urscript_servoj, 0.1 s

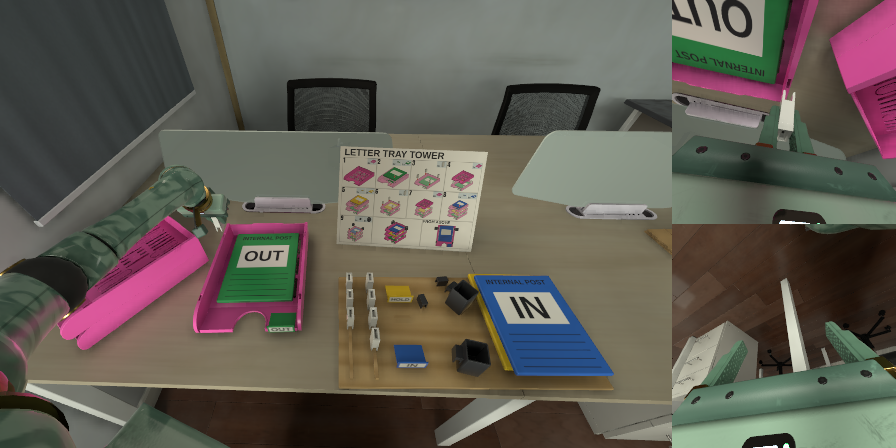R joints -45 -3 19 122 39 -59 -8, 169 -326 725, 41 0 -91, -2 100 -1, 110. L joints 38 51 -26 68 67 -75 42, 559 543 868, 41 16 -90, -36 93 1, 15. Torso joints 364. Base. Head 20 44. Camera 134 28 1404, 68 25 -69, 34 -94 0
servoj([-0.7869, -0.0482, 0.3317, 2.1360, 0.6811, -1.0261, -0.1439]) # right
rq_move(0) # right
servoj([0.6565, 0.8852, -0.4552, 1.1832, 1.1673, -1.3152, 0.7405]) # left
rq_move(221) # left
set_torso([0.364])
set_base([0.000, 0.000, 0.0000])
set_head([0.3487, 0.7673])

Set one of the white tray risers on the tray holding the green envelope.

servoj([0.6542, 0.8696, -0.4576, 1.1526, 1.1533, -1.2852, 0.7226]) # left
rq_move(254) # left
set_head([0.3475, 0.7691])
